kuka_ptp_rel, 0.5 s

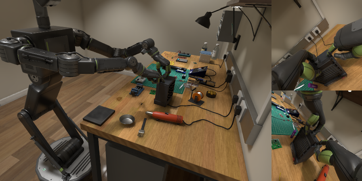R joints 85 -3 -93 53 -119 34 -146, 654 157 153, 24 20 -95, 76 57 31, 0, tips 33 78 95, 29 112 121, 6 40 64, -10 37 59, -22 37 54. L joints 60 30 -30 75 39 -74 11, 674 267 182, 14 -2 -99, -98 12 -14, 10, tips 15 -35 124, 23 -59 125, 6 -59 126, -10 -41 57, -21 -41 52. Torso joints 461. Camera 878 -694 575, -33 82 -47, 92 40 4

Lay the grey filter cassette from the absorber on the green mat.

R: PTP_REL {A1 0.07, A2 0.22, A3 -0.10, A4 0.55, A5 -0.42, A6 0.06, A7 0.59}
R: SET_index({index_x 0.0, index_y -1.3, index_z -0.8})
L: PTP_REL {A1 9.95, A2 -0.40, A3 -0.85, A4 -2.06, A5 2.80, A6 -7.56, A7 -0.90}
L: GRIP(0.0)
L: SET_index({index_x -0.1, index_y -0.1, index_z -1.0})
L: SET_ring({ring_x 0.4, ring_y -1.5, ring_z -1.2})
